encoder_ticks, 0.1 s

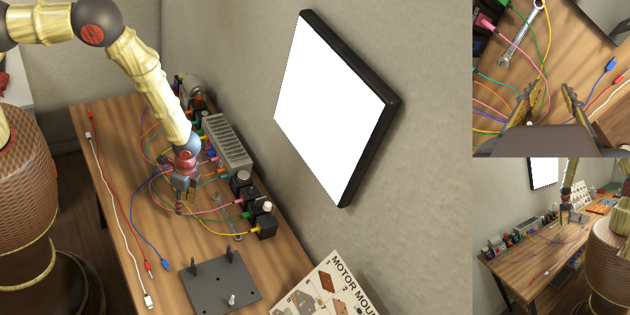R joints 25 36 33 86 1 24 23, 548 -239 90, 1 0 -100, -76 -65 -1, 46. Torso joints 398. Base. Camera 199 -1050 1290, 37 57 -73, 90 -42 12
2334,2459,2424,3032,2060,2318,2312,46,398,0,0,2048

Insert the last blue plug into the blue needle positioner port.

2401,2449,2434,3047,2046,2306,2394,46,398,0,0,2048
